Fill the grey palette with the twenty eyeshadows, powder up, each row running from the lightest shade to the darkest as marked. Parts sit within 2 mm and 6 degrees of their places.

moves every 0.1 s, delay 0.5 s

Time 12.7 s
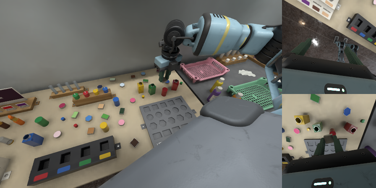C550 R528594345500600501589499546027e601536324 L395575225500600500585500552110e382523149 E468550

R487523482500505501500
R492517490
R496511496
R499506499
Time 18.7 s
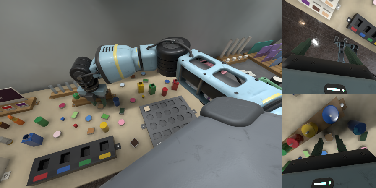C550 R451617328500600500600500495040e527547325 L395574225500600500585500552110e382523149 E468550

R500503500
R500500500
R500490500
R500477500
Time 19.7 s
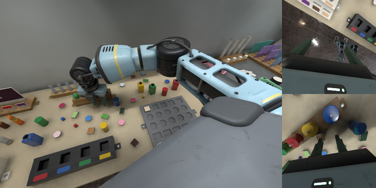C550 R451612328500600500600500495040e527543326 L395574225500600500585500552110e382523149 E468550

R493507500500498500500
R498504501
R500502501
hold
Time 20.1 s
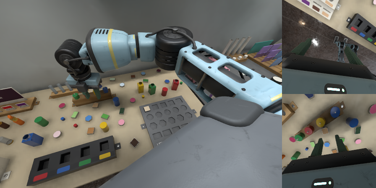C550 R446600328500600500600500497040e522539323 L395574225500600500585500552110e382523149 E468550

hold
hold
R500507500
R500515500
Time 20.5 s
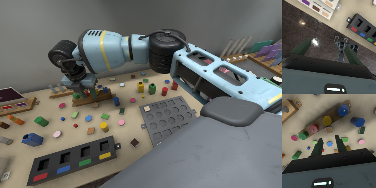C550 R443602328500600500600500500040e520540322 L395574225500600500585500552110e382523149 E468550

R500524500
R500528500500501500500
R499528500
R500524500
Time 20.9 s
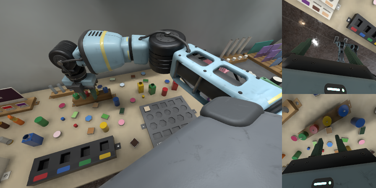C550 R443603328500600500600500500040e520541322 L395574225500600500585500552110e382523149 E468550

R500518500
R500512500
R499506499
R500502500
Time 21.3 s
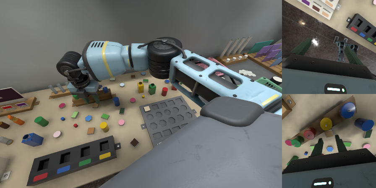C550 R443614328500600500600500499040e519547321 L395574225500600500585500552110e382523149 E468550

hold
hold
R500500500500500500485
hold
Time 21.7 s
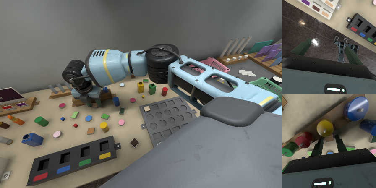C550 R443620328500600500600500499040e519550321 L395574225500600500585500552110e382523149 E468550

hold
hold
hold
R500499500
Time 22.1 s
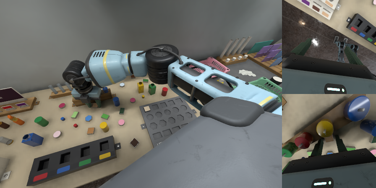C550 R443620328500600500600500499038e519550321 L395574225500600500585500552110e382523149 E468550

R500496500
R500487500
R500476500
R501464499
R502457499500499500500
R508458499e510474506
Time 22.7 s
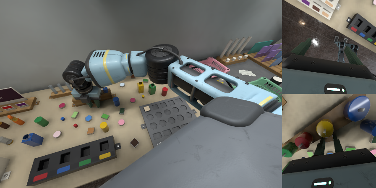C550 R443619328500600500600500499027e519549321 L395574225500600500585500552110e382523149 E468550

R518465499500498500500
R531477499500497500500
R542488499500496500500
R549496498500495499500
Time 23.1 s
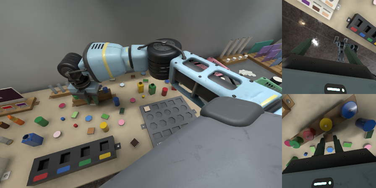C550 R444607328500600500600500499027e520542322 L395574225500600500585500552110e382523149 E468550

R552500498500494499500
R553502498499494499500
R553504498499494500500
R552508498500494500500
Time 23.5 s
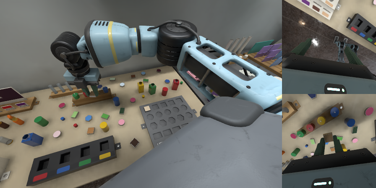C550 R453594327499600500600501503027e533534328 L395574225500600500585500552110e382523149 E468550

R551512498500494499500e549504502
R550515498500494499500e548504498
R549517498500495500500e547506495
R548518498500495500500
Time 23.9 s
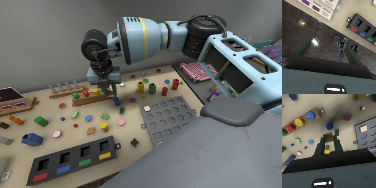C550 R475594326500600500599500511027e555534333 L395574225500600500585500552110e382523149 E468550

R549522497499494499500
R543516499500495500500
R537516499500496499500
R525514499500497499500
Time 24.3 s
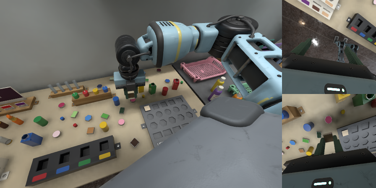C550 R497599325499600501598500520027e576537333 L395574225500600500585500552110e382523149 E468550

R513511500
R505508500
R501506500
hold
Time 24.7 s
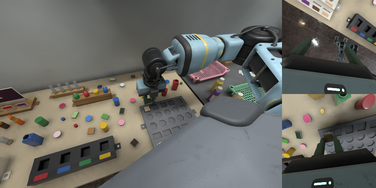C550 R517607324500600500596500527027e595541328 L395574225500600500585500552110e382523149 E468550

hold
R500500500
hold
hold
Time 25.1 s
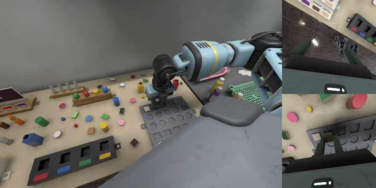C550 R522612324500600500596500529027e598543326 L395574225500600500585500552110e382523149 E468550

R500505501500499500500
R500510501
R499512500
R499511500
R500508500
R500505500
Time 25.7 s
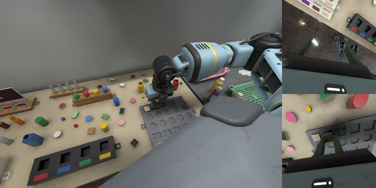C550 R522612324500600500596500529027e598543326 L395574225500600500585500552110e382523149 E468550

hold
hold
R500501500500500500505
hold
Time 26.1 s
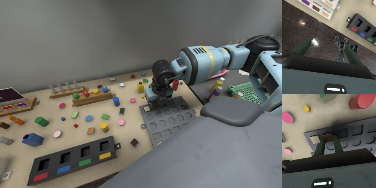C550 R522617324500600500595500530027e597545327 L395574225500600500585500552110e382523149 E468550

hold
hold
hold
R500499500
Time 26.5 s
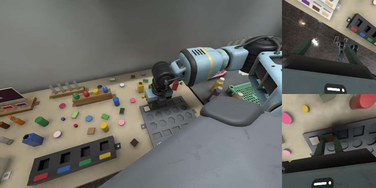C550 R522618324500600500595500530027e597545327 L395574225500600500585500552110e382523149 E468550

R500496500
R497489499500498500500
R493483497500496500500e495490503
R484479493500492500500
R475479490500488500500
R466482487500484500500
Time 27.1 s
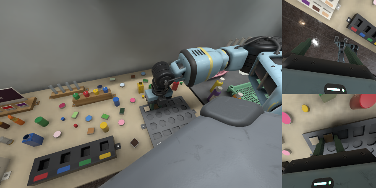C550 R522618324500600500595500530032e597545327 L395574225500600500585500552110e382523149 E468550

R461486485500482500500
R459488483500481500500e455492510
R460488483500481500500e455491507
R460487484500480500500e455492504
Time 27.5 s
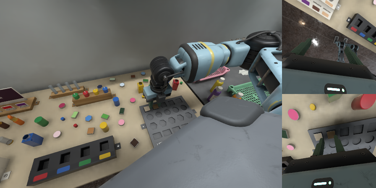C550 R517610322500600500592500538032e591541329 L395574225500600500585500552110e382523149 E468550

R460488484500480500500e455492501
R460489483500481500500
R459488484500481501500
R459491484500481500500
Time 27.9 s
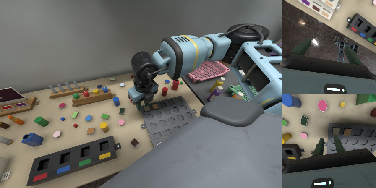C550 R500604315500600500579500561032e572538333 L395574225500600500585500552110e382523149 E468550

R459493484500481500500
R458496483500480500500
R458499483500480501500
R460503484500481501500
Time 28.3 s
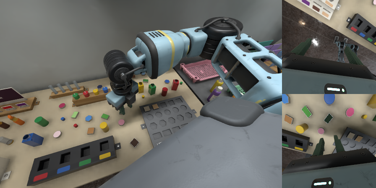C550 R483599309500600500558500582032e553536333 L395574225500600500585500552110e382523149 E468550

R464508485500481501500
R470518488500482500500
R477526492500483500500
R485528495500487501500
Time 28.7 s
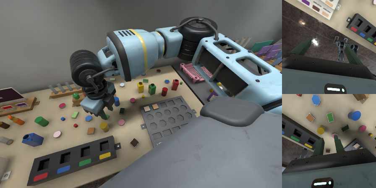C550 R465596302501600500531500595032e534536329 L395574225500600500585500552110e382523149 E468550

R492523497500492501500
R497515499500496501500
R499506500
hold
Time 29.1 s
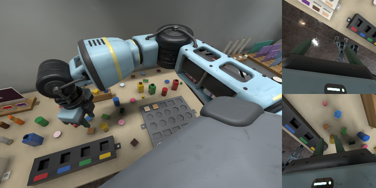C550 R450602296501600500504500600032e521541323 L395574225500600500585500552110e382523149 E468550

hold
R500504500500500500507
R500509501500499500500
R499513501e498503499
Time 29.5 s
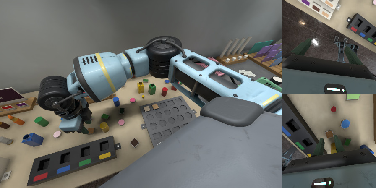C550 R447610295500600500493500600032e519545321 L395574225500600500585500552110e382523149 E468550

R499514501
R500514500
R500513500
R500510500
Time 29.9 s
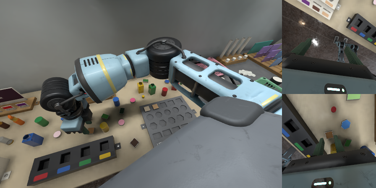C550 R447612295500600500492500600032e519546321 L395574225500600500585500552110e382523149 E468550

R500506501
R500503501
hold
hold
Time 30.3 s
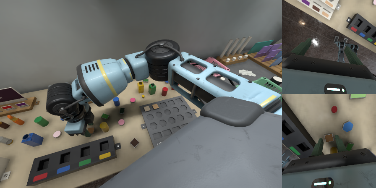C550 R447618295500600500492500600039e518547321 L395574225500600500585500552110e382523149 E468550

hold
R500500500500500500485
hold
hold
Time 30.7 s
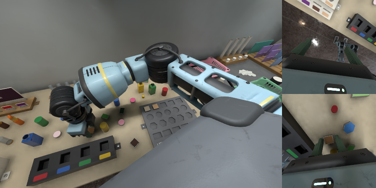C550 R447620295500600500492500600039e518548321 L395574225500600500585500552110e382523149 E468550

hold
R500499499
R500498499
R500491500
R501481501
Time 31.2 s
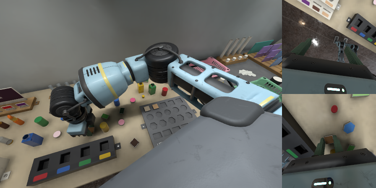C550 R447620295500600500492500600027e518548321 L395574225500600500585500552110e382523149 E468550

R505469502501499500500
R509459503500498500500
R515456505500497500500
R524461509500497499500
R533472513500497499500
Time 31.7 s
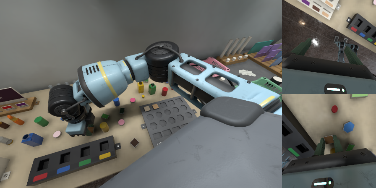C550 R447615295500600500492500600027e519546321 L395574225500600500585500552110e382523149 E468550

R542485517500497500500
R548496519500497500500
R551501520500497500500e551498514
R551506520500496499500e553500511
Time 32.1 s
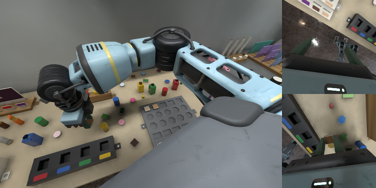C550 R454598298500600500488500599027e526537325 L395574225500600500585500552110e382523149 E468550

R550510520500496499500e552503507
R550512520500497499500
R550513520500497500500
R550514520500497500500
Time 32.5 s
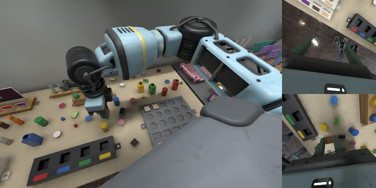C550 R473594305499600500484500599027e546534332 L395574225500600500585500552110e382523149 E468550

R550513520500497500500
R550513520500497499500
R550513520500497499500e552504484
R547513519500497500500e548503481
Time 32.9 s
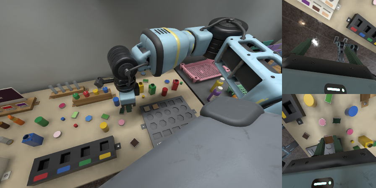C550 R495599314500600500479500598027e570537334 L395574225500600500585500552110e382523149 E468550

R542512517500497500500e543505480
R534511514e531505483
R522511509500499499500e520504489
R511509505e509501495
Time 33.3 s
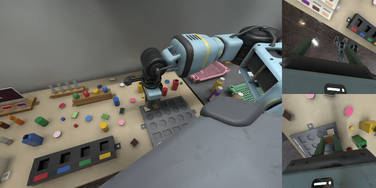C550 R517605322500600500474500597027e594540328 L395574225500600500585500552110e382523149 E468550

R503507502
R500504501501500500500
R500502500
hold
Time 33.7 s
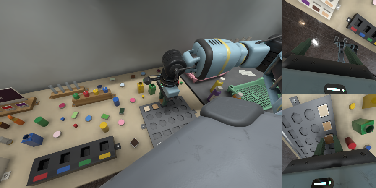C550 R532610328500600500471500596027e608542321 L395574225500600500585500552110e382523149 E468550

hold
hold
R499505500
R498511500
